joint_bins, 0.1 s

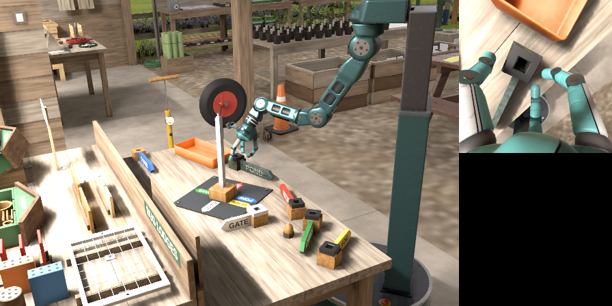R joints 7 24 77 33 -75 104, 596 -18 66, 23 -12 -97, -46 -89 0, 65, tips 0 -80 152, 19 11 153, -19 11 153. Torso joints 636. Base. Camera -121 1880 892, 36 -86 -38, -93 -37 -5

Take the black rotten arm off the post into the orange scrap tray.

128 130 118 130 134 123 113 128 128 128 128 128 128 128 128 128 128 128 128 128
